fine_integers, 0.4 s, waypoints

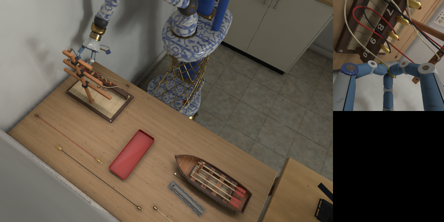R 571 -315 112, 80 9 -59, 59 5 80, 7, tips 0 -12 132, 10 5 131, -10 5 131. Base. Camera 1044 462 1152, -42 -22 -88, -55 83 6
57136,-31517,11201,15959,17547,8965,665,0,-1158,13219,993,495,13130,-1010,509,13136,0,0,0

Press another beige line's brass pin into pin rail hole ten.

57161,-31523,10463,16005,17648,8794,0,0,-858,13064,43,195,12379,-60,309,12486,9,9,0
